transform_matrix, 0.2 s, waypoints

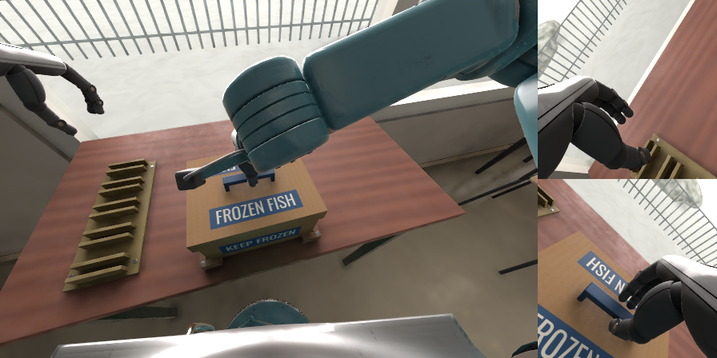R 410 20 176, 2 2 -100, 98 20 2, 27, tips 15 26 124, 21 68 125, 4 67 125. L 499 329 257, 0 0 -100, -98 21 0, 49, tips 15 -15 125, 21 -79 125, 4 -79 125. Base. Head -4 53. Camera 182 -5 458, 60 -4 -80, -6 -100 0
right matrix: -0.196 0.980 0.016 0.410 0.980 0.196 0.015 0.020 0.012 0.019 -1.000 0.176; gripper: 0.027; thumb: 0.015 0.026 0.124; index: 0.021 0.068 0.125; middle: 0.004 0.067 0.125
left matrix: -0.209 -0.978 0.002 0.499 -0.978 0.209 0.003 0.329 -0.004 -0.002 -1.000 0.257; gripper: 0.049; thumb: 0.015 -0.015 0.125; index: 0.021 -0.079 0.125; middle: 0.004 -0.079 0.125
base: 0.000 0.000 0.000
head: -0.062 0.930

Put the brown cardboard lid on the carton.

right matrix: -0.197 0.980 0.017 0.410 0.980 0.197 0.015 0.017 0.011 0.020 -1.000 0.207
left matrix: -0.209 -0.978 0.003 0.499 -0.978 0.209 0.003 0.329 -0.004 -0.002 -1.000 0.257; gripper: 0.048
head: -0.063 0.927
